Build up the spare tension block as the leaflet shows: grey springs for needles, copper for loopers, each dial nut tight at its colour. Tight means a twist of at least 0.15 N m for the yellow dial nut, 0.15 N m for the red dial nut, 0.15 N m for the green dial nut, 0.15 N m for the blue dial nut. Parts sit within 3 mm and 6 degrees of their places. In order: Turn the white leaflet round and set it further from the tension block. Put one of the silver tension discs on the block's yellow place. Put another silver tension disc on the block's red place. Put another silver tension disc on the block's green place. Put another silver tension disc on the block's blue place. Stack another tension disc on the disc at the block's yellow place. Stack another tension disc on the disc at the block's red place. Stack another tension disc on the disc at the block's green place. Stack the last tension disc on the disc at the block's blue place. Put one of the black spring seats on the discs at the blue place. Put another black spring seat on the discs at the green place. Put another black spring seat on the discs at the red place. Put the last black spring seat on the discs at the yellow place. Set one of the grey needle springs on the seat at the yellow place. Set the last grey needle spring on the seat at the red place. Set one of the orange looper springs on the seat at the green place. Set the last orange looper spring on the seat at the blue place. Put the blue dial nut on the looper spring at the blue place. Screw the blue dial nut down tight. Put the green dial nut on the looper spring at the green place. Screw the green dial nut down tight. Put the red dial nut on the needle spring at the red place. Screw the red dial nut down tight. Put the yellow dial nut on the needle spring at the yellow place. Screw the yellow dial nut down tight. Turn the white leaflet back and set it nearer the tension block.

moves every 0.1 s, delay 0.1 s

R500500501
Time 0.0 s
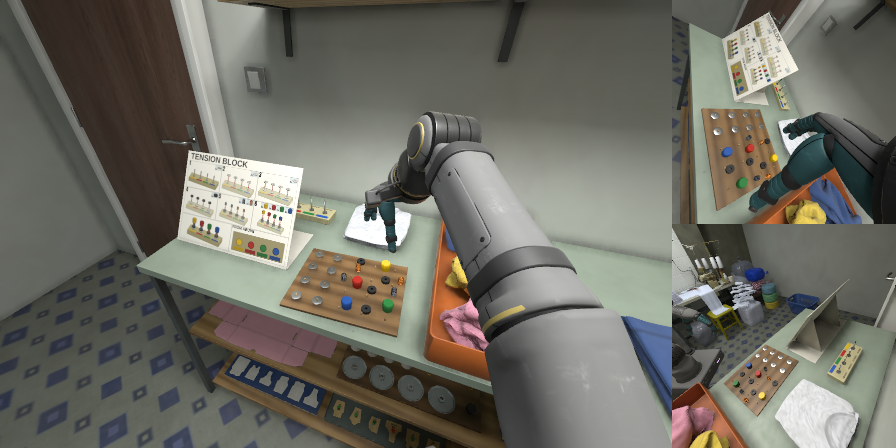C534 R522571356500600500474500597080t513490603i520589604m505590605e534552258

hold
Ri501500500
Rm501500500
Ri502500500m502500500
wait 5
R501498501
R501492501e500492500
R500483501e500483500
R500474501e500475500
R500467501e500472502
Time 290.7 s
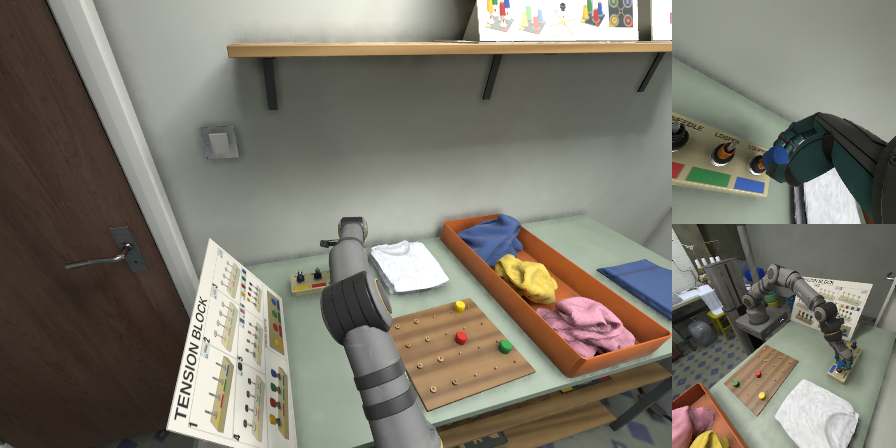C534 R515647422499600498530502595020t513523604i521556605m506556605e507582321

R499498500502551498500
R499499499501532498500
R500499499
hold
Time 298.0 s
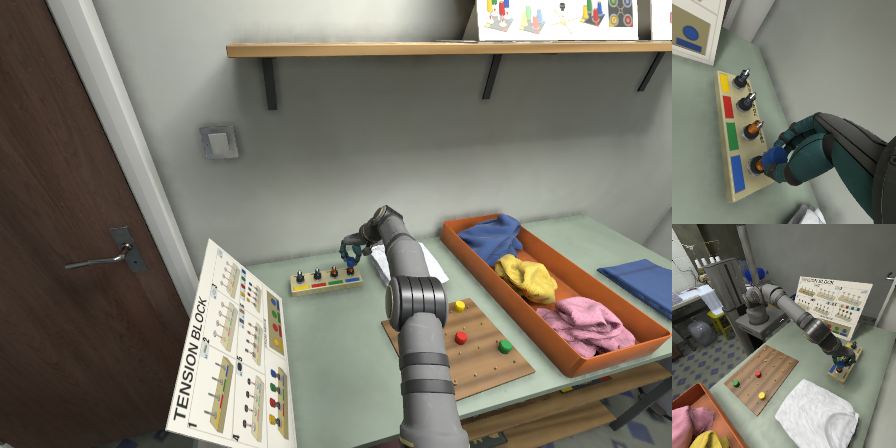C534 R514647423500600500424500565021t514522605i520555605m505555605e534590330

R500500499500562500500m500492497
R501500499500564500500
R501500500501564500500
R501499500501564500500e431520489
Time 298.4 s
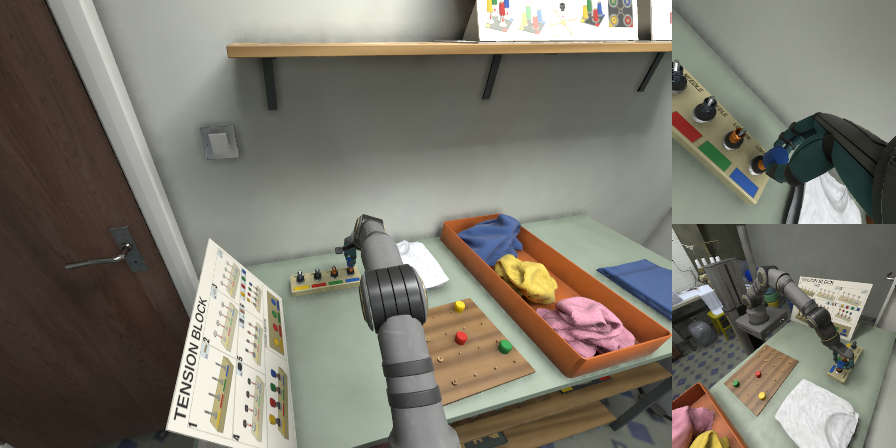C534 R515647422500600498487502599020t512523604i521555605m505556605e522578323

R500498500501564499500
R500498501501565499500
R500498501501564498500
R499498500501549498500
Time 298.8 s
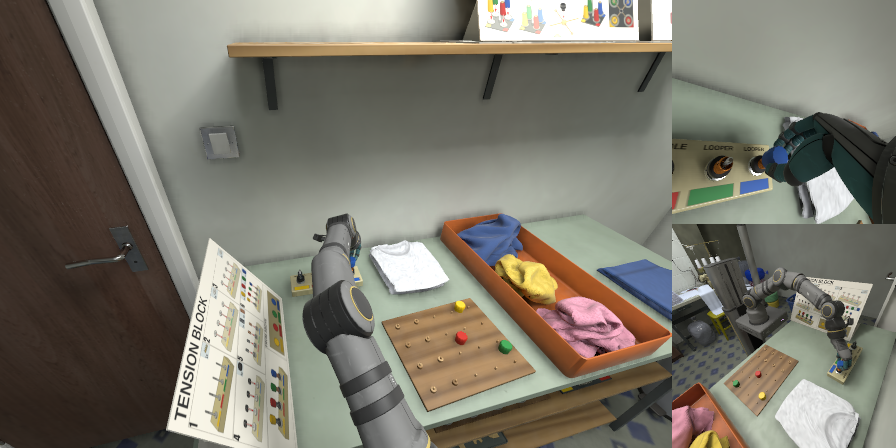C534 R515647422498600499556502583020t513523604i521555605m505556605e503586321

R499499499501529498500
R500499499
hold
hold
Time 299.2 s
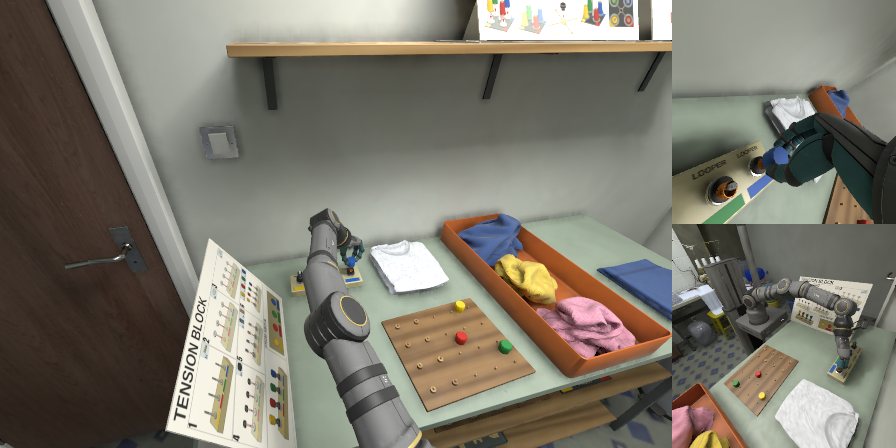C534 R515647422500600500581500559020t512523604i521555605m505556605e502598326

hold
Rt502510498i499495499m500494498
R500499500500495500500t500502500i500499500m500499500
R500499500500479500500t500499500i500501500m500501500
R500499500500460500500t500499500i500501500m500501500
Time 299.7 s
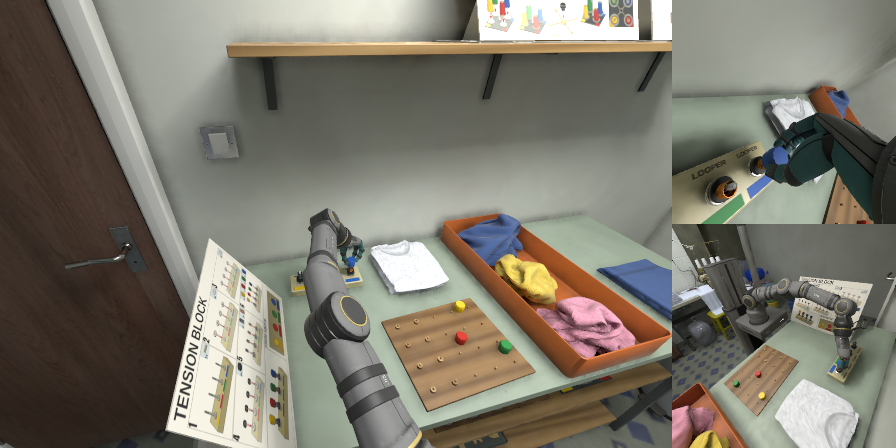C534 R515647423500600500579500561022t512521605i521556605m505556606e502598326

R501500499500446500500t500499500i500502500m500502500
R501501498500439500500t500498500i500503500m500502500
R501501498500438500500m500503500
R500499499501437500500
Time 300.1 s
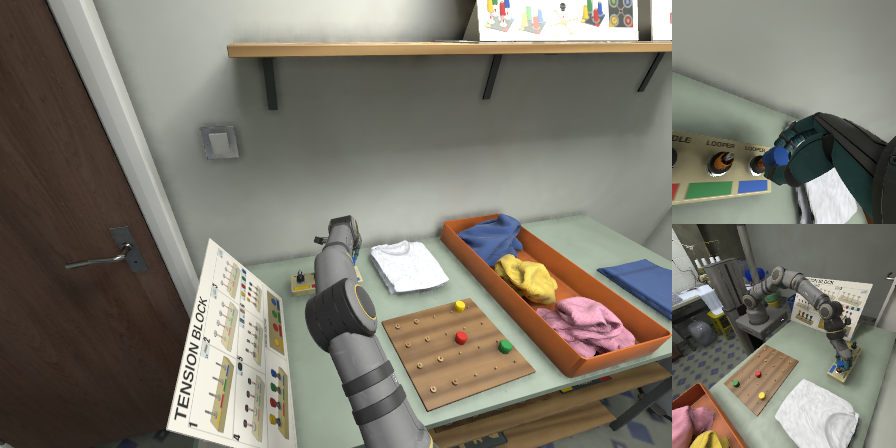C534 R515647422500600499532501595027t513519605i521558605m505559606e504585321

R500497500501437500500
R500495502502436501500
R501495502501436502500
R502496502501440502500i499501500
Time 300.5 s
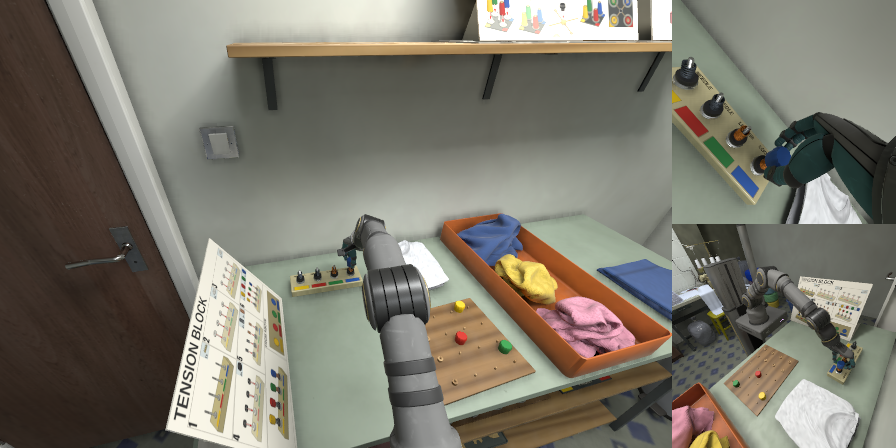C534 R514647422502600499462502593029t513519605i521559605m505561606e523578323

R503497501501457502500m500499499
R504498500500476502500
hold
hold
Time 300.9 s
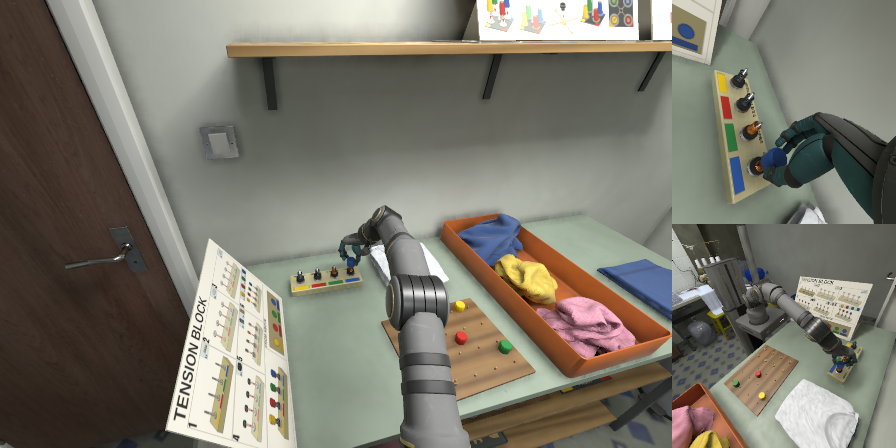C534 R514646422500600500425500566029t513518605i520560605m505560605e534588330

hold
hold
R500500500500499500500t500506500i500495500m500496500
R500500500500498500500
R500500500500497500500t500506500i500495500m500496500
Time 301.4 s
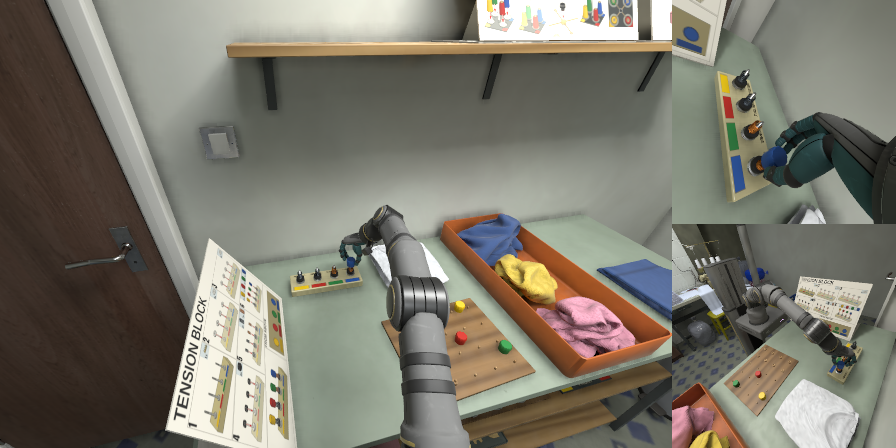C534 R515646422500600500424500565027t513519605i520559605m505559605e535590330

R500500500500497500500t500501499i500499500
R500500500500497500500t500508498i500497499
R500500500500501500500t501514496i499494498m500496498
R500500500500518500500t501519495i499492498m500493498
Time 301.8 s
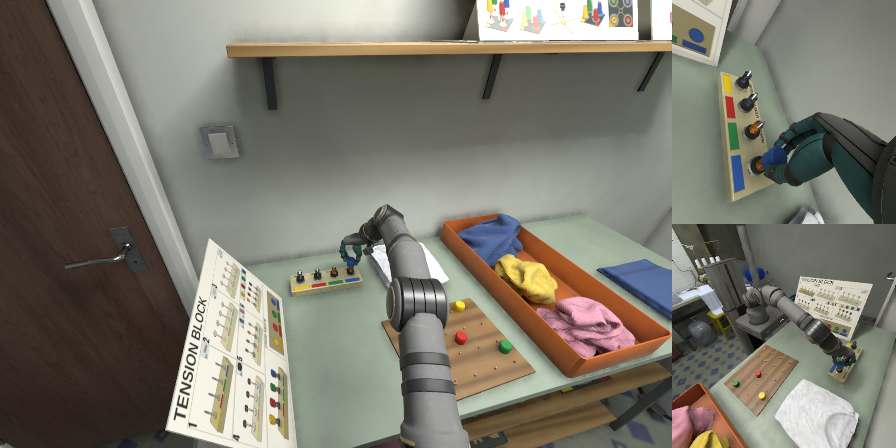C534 R515647422500600500422500562023t513521605i520556605m505556605e535591331

R500500500500539500500t501518495m500494498
R500499500500555500500m500494498e465456474
R500500499500562500500
R500500500501564500500t503518495
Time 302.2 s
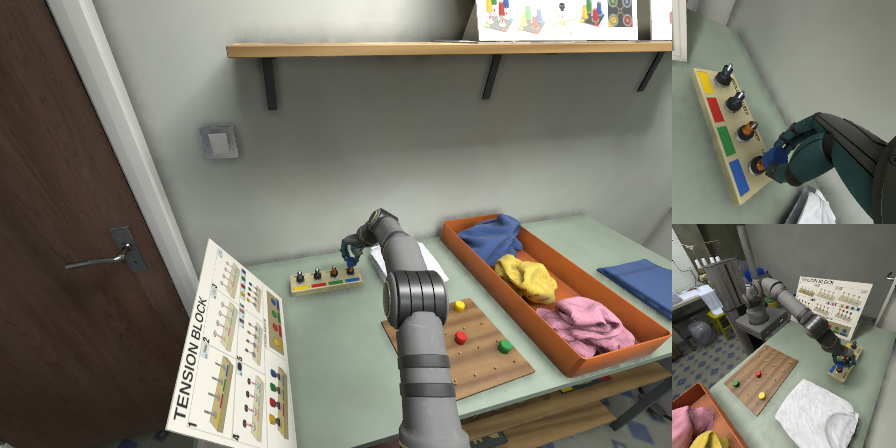C534 R514647423500600499439501579021t512522605i520555605m505556605e530582326

R501500500501564500500
R501499500501564500500
R500499500501564499500
R500498501501564498500
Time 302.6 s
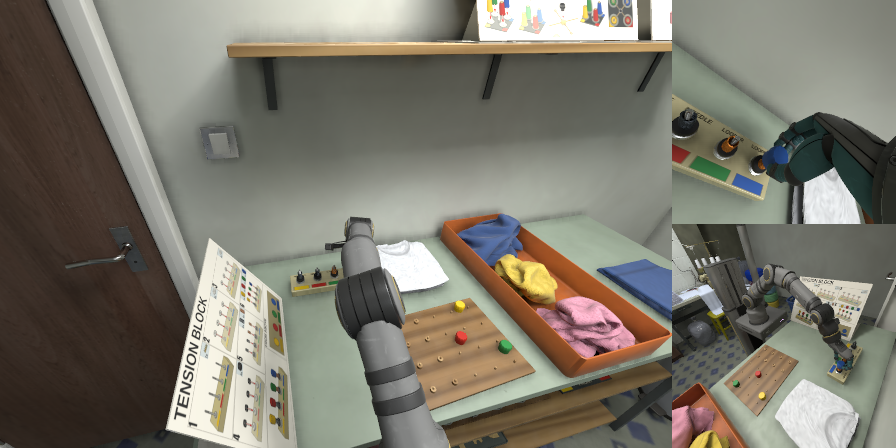C534 R515647422499600498514502599020t512523604i520556605m505557605e511579321

R499498501501563498500
R499499500501549498500
hold
R500499500501513499500
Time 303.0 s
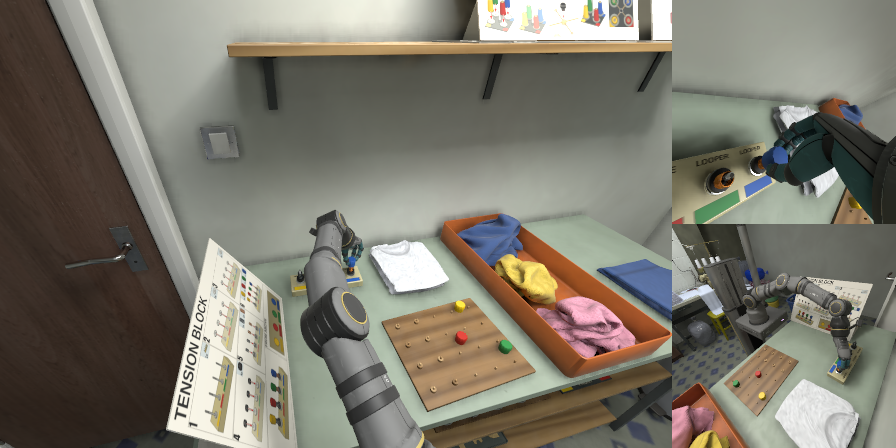C534 R515646422499600499574501568020t512523605i520556605m505556605e502595325

Rt504516495m500492497
hold
hold
hold
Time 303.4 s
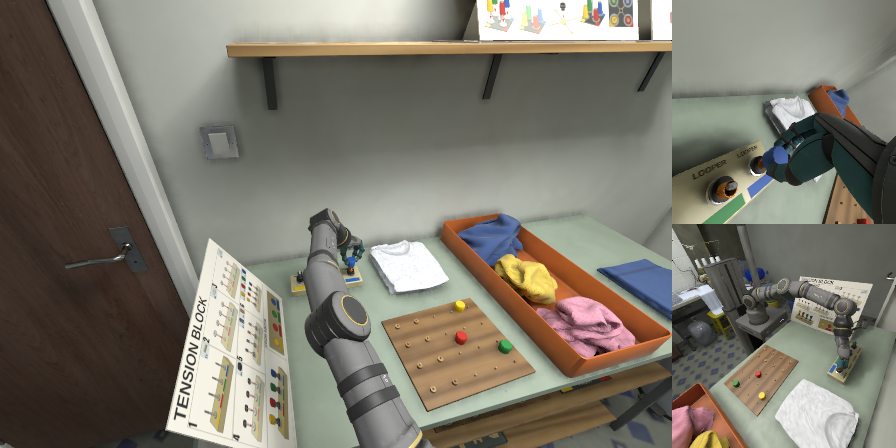C534 R515647422500600500581500559020t512523605i520556605m505557605e502598326

R500499500500499500500t502510497i499495498m500495498
R500499500500495500500t500502500i500499500m500499500
R501499500500478500500t500499500i500501500m500501500
R501499500500460500500t500499500i500502500m500502500
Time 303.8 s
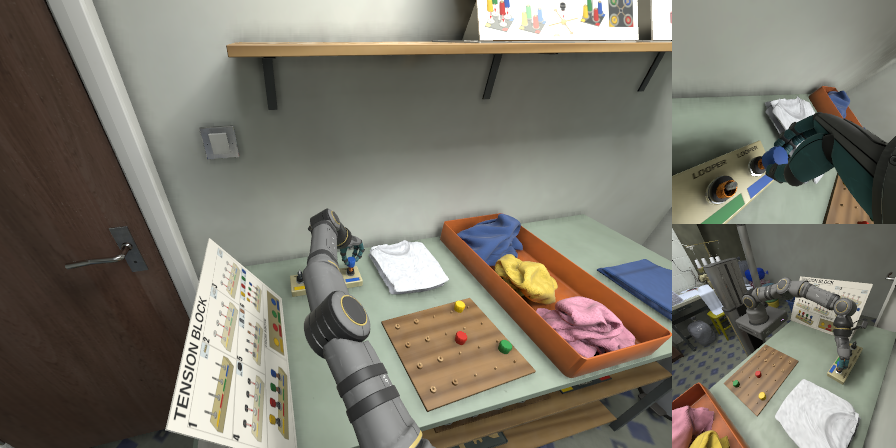C534 R515647422500600500580500560022t512522605i520556605m505557605e502598326

R501500499500446500500t500499500i500502500m500502500
R501501498500440500500t500498500i500503500m500503500
R501501499500437500500i500503500m500501500
R500500500501437500500t500498500i500502500
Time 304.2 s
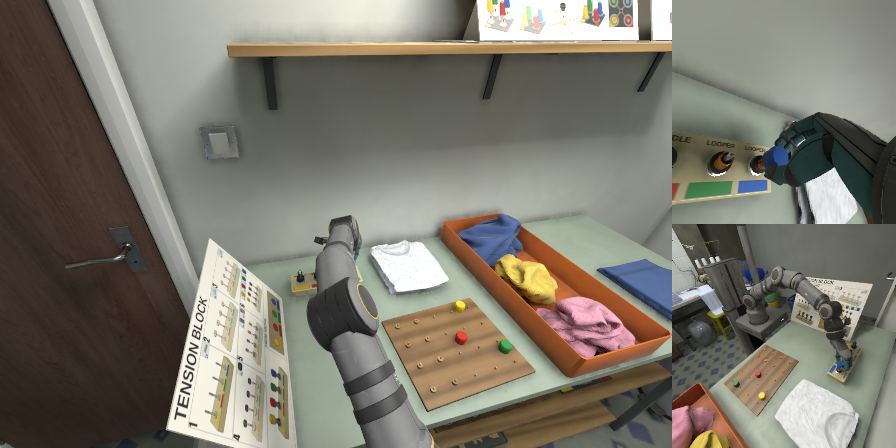C534 R515647422500600499532501595027t512519605i520559605m505560605e504584321

R500497501501437500500e564489511
R500495501502437501500
R500495501501436501500
R501496501501439502500
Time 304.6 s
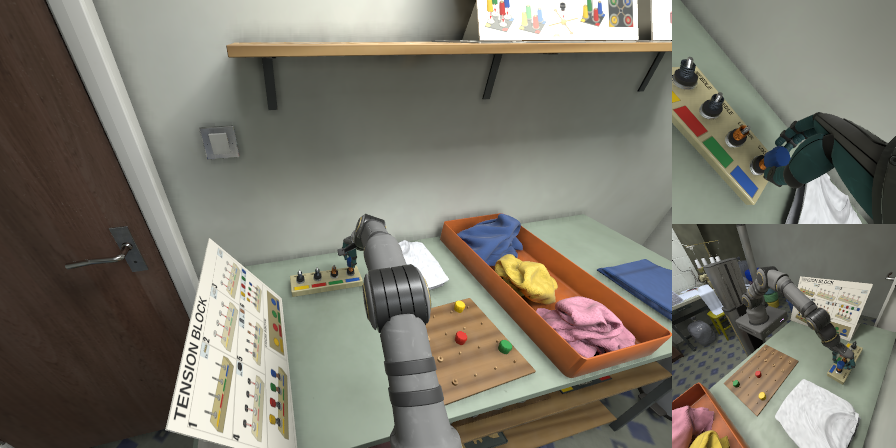C534 R514647422502600499462502593029t512518605i520561605m505560605e523578323

R503497501501456502500t501500500i500499500
hold
R502499499500491502500
R501500499
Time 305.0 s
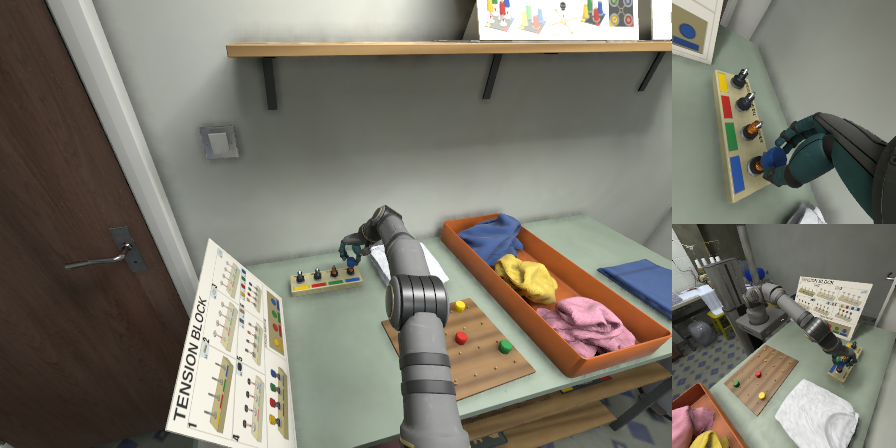C534 R514646422501600500425500566029t513518605i520560605m505560605e534589330

hold
hold
R500500500500499500500t500507500i500495500m500495500
R500500500500498500500
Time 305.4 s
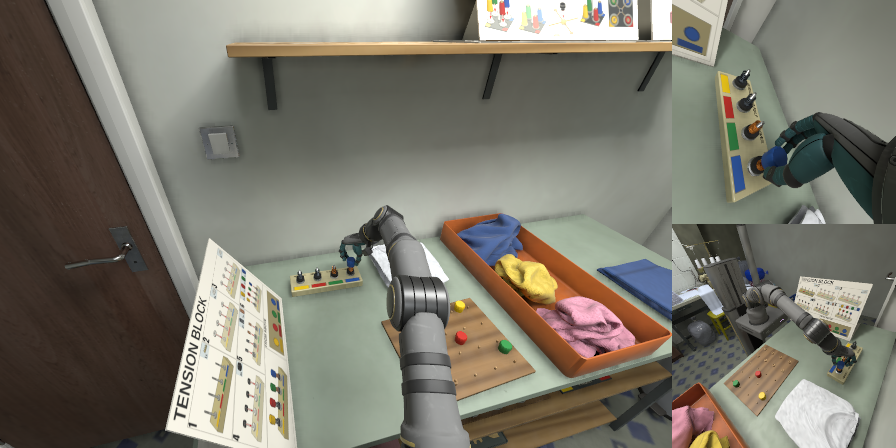C534 R515647422500600500424500565029t513518605i520560605m505560605e535590330

R500500500500497500500t500506500i500494500m500495500
R500499500500497500500t500503499i500499499m500499499
R500500500500497500500t500509498i499497499m500496499
R500500500500500500500t501515495i499494498m500494497
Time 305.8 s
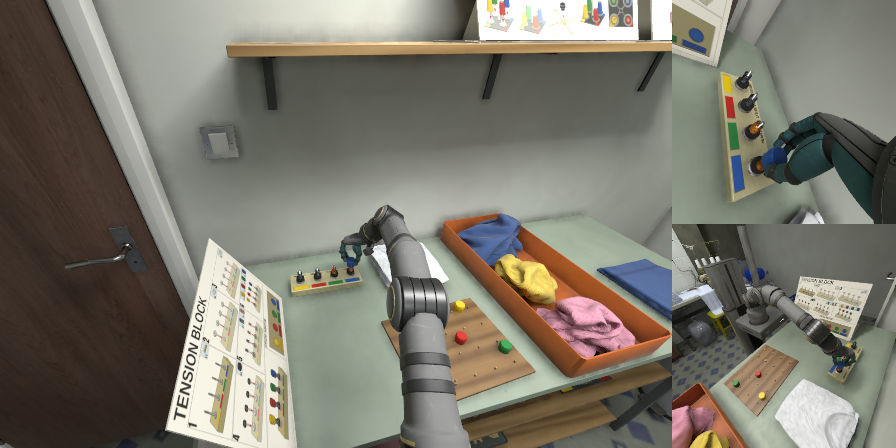C534 R515647422500600500422500562023t513521605i521556605m505557606e535591331

R500499501500518500500t501519494i499492498m500492497
R500499500500539500500m500492497
R500499500500556500500
R500500500500563500500
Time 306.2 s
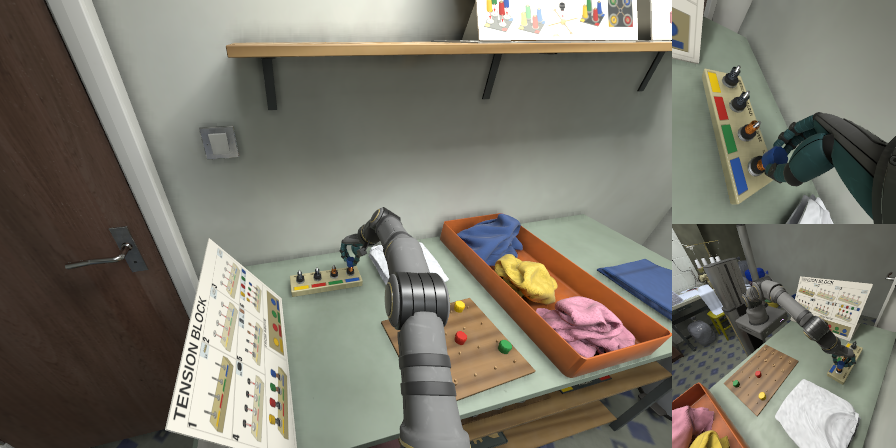C534 R514647423500600500432500574020t513522605i521555605m505556605e533586329

R501500500500564500500e439484479
R501500500500564500500
R501499500501564499500
R501498500501565499500t503516495
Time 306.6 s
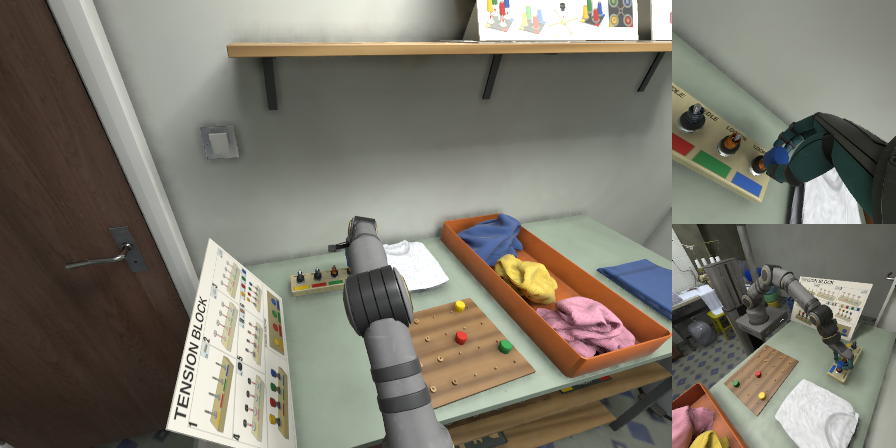C534 R515647422499600498496502600020t512523604i521555605m505556605e517578322

R500498501501565498500
R500498501501564498500
R500498500501549498500
R500499499502529498500
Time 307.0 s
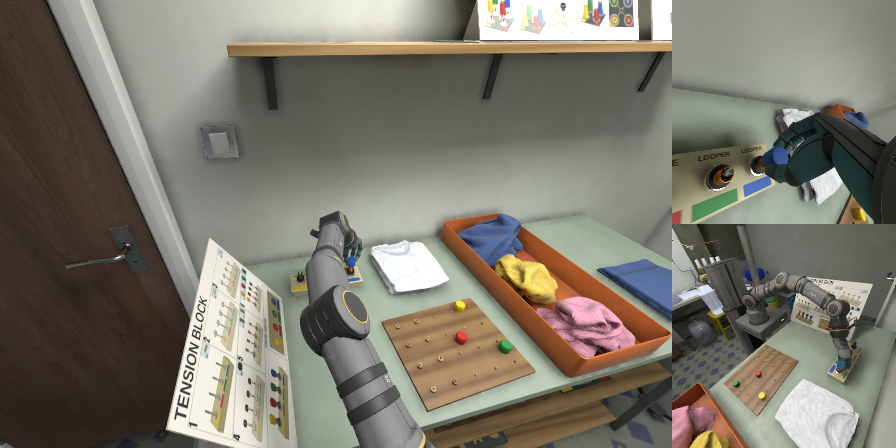C534 R515647423499600499563502577020t513522604i521555605m505556605e502591323

hold
hold
R500499499500501500500
hold
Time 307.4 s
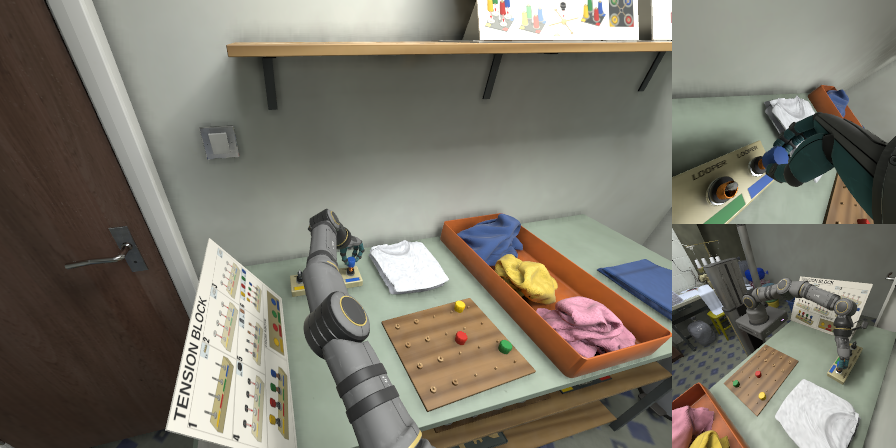C534 R515647422500600501581500559020t512523604i521555605m505556605e502598326

hold
Rt502510498i499495499m500495498
R501499500500495500500t500502500i500499500m500499500
R501498500500479500500t500499500i500501500m500501500
R501499500500460500500t500499500i500501500m500501500
R501499499500445500500t500499500i500502500m500502500
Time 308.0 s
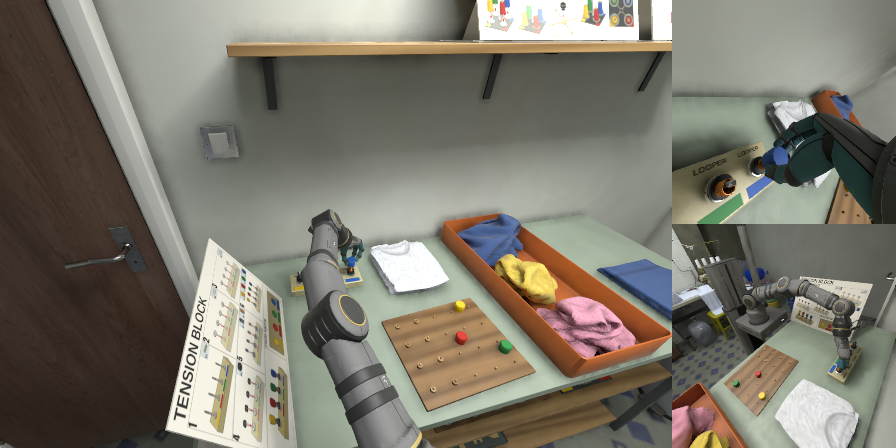C534 R515647423500600500573500568024t513521605i521556605m505558606e501596325

R501501499500439500500t500498500i500503500m500503500
R501501499500437500500
R500500500500437500500
R499497500501437500500
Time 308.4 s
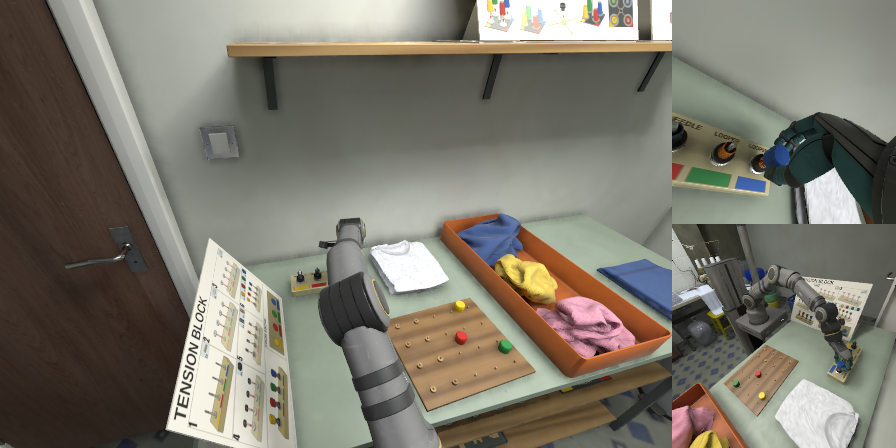C534 R515648422500600498515502599028t512519605i521559605m505560606e508581321

R500495501502436501500i499501500
R500494502502436502500
R502495502501439502500m500499500
R503496501501456502500
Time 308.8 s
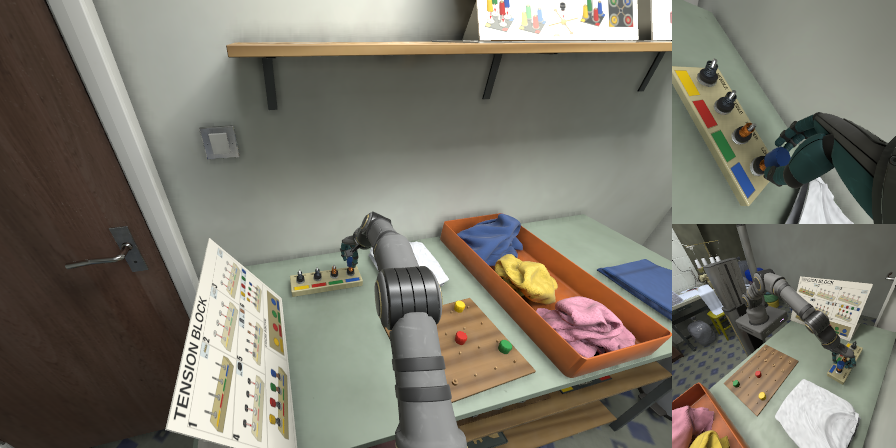C534 R514647422502600499446502584029t512519605i520560606m505561606e528580325

hold
hold
R501500500
hold
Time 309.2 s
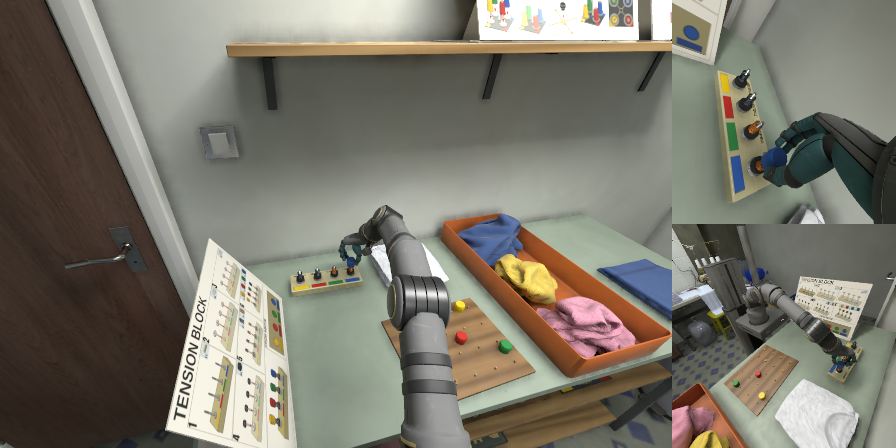C534 R514646422500600501424500565029t513518605i520560606m505560606e535589330

hold
hold
R500499500500499500500t500506500i500494500m500494500
R500499500500498500500
R500500500500497500500t500506500i500494500m500494500
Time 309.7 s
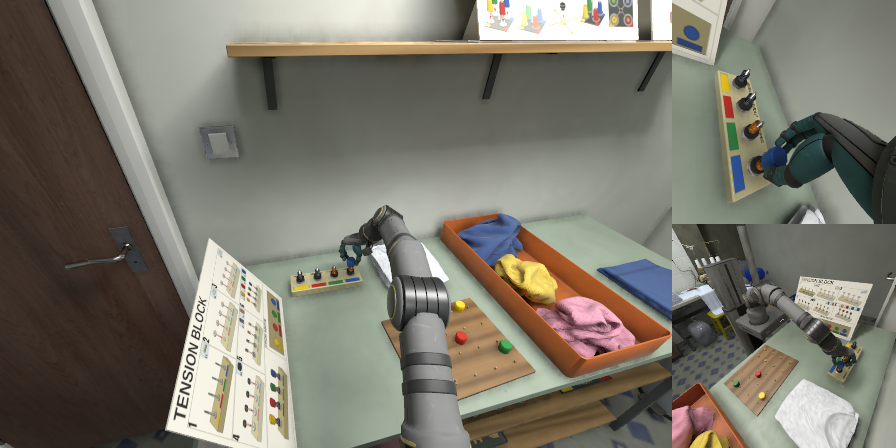C534 R515647422500600500424500565027t513519605i520559606m505558606e535590330

R501500500500497500500t500503499i500498499m500498499
R501500500500497500500t501509498i499496499m500496498
R500500500500500500500t501515496i499494498m500493497
R500500500500518500500t501518494i499491497m500491496e490478490
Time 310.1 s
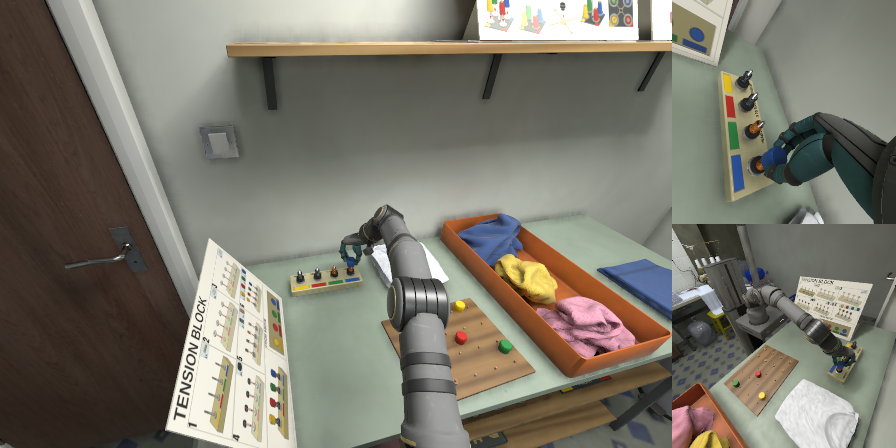C534 R515647422500600500422500562022t513521605i520556605m505556606e535591331

R499500500500539500500t501517495
R500499499500556500500t501518495
R501500499500563500500i498493498
R501500499500564500500t503518495
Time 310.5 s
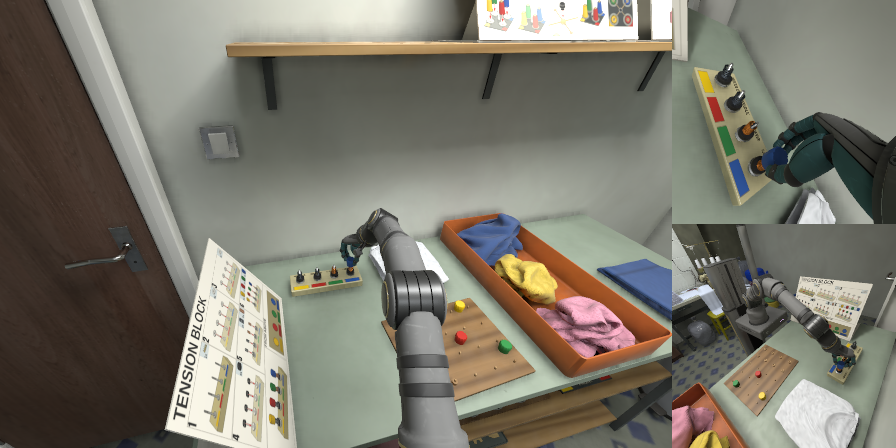C534 R514647423501600499445501584020t512521605i521554605m506555605e530582326

R501500499501564500500
R501499500501564500500
R501499500501564500500
R500498500501565499500
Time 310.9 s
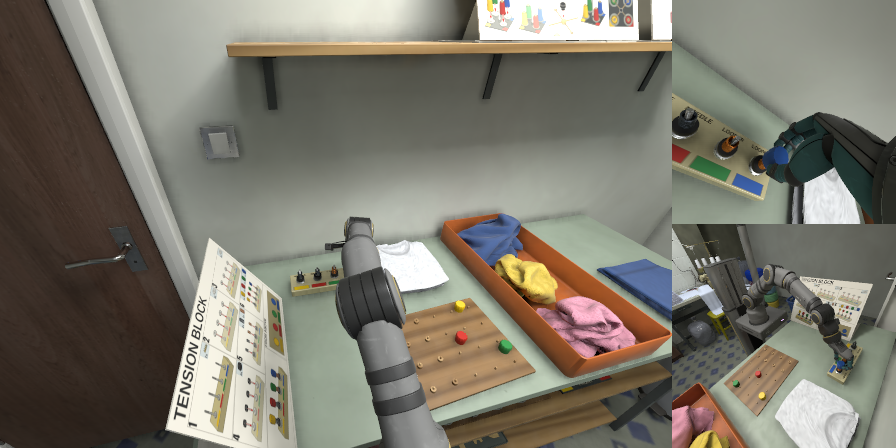C534 R515647422500600498505502600020t512523604i520555605m506556605e511579321

R500498501501565498500
R499499500501550498500
R500499499501529498500
R500499499501512499500
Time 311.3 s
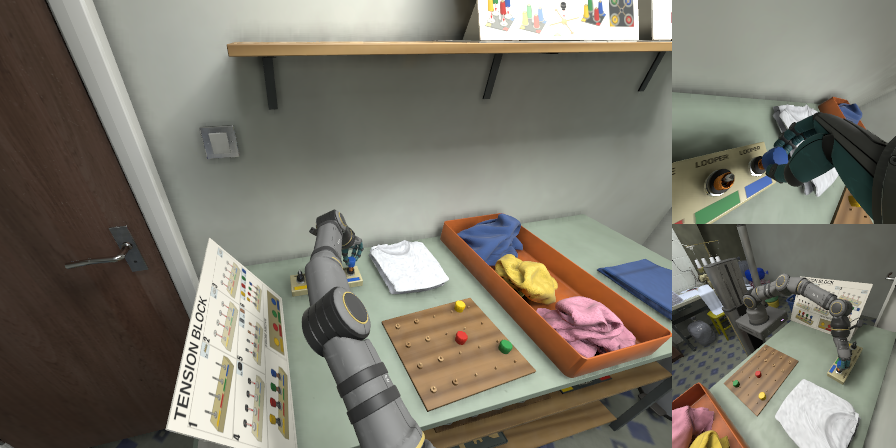C534 R515647423499600499574501567020t511522605i520555605m506556605e502595325

hold
Rt505517495m499490497
hold
R500499499t503511497i499495499m500494498
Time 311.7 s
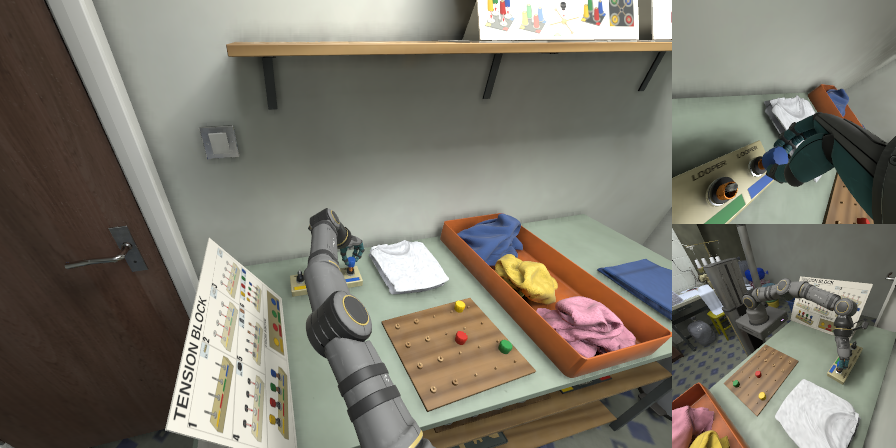C534 R515647423500600500581500559020t512522604i520555605m506556605e503598327

R500499499500499500500t500502500i500499500m500499500
R500499500500491500500t499499500i500501500m500501500
R500499500500471500500t499498500i500501500m500501500
R501499499500453500500i500502499m500502499
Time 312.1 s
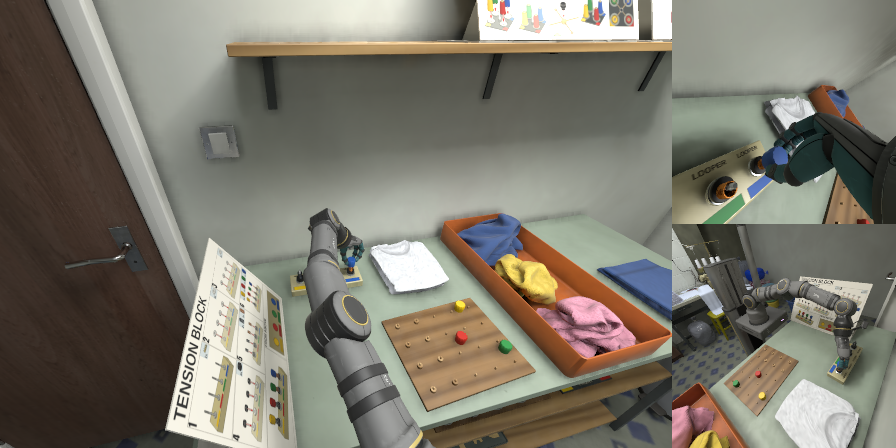C534 R515646422500600500580500560023t512521605i520556606m505557606e502597326

R501500498500440500500t499498500i500503500m500503500
R501501498500435500500t500498500m500503500
R500501499500434500500m500501500e556464501
R500498500501434500500
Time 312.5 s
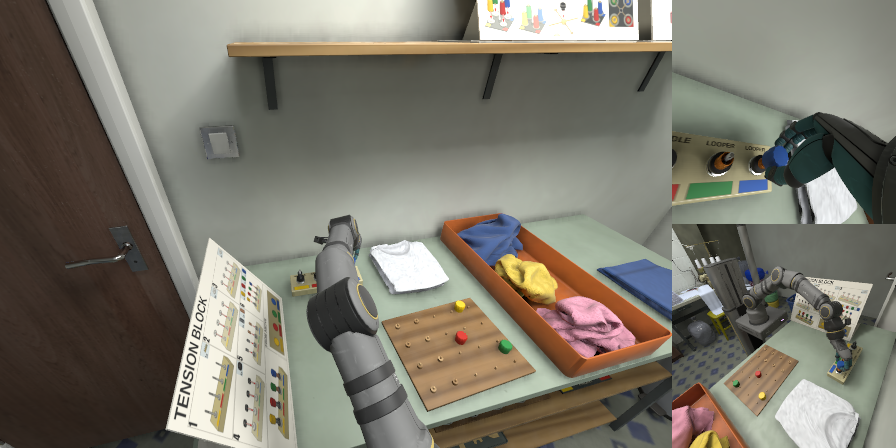C534 R515647422499600499542501591027t511519605i520559605m505560606e506582321

R500496501502433501500
R501495502502434501500
R501495502502436502500
R502496502501442502500t501500500
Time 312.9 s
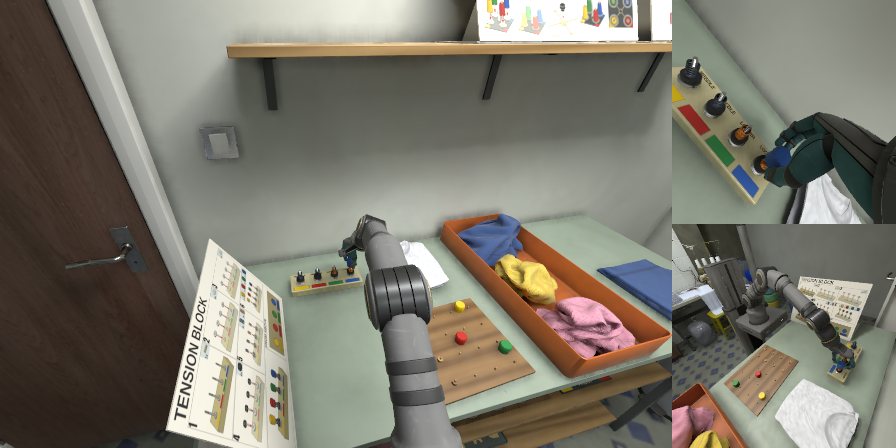C534 R514648422501600498468502595029t512518605i520560605m505560606e526579324

R503498501500459502500
R504499500
hold
hold
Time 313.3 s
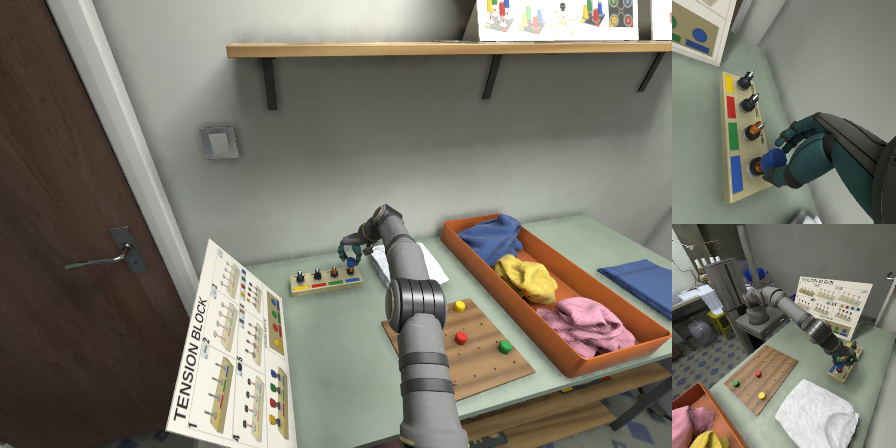C534 R514647423501600500421500561030t513517605i520560605m505560606e535593331

hold
hold
R501500499500499500500t500506500i500494500m500494500
R501500499500498500500
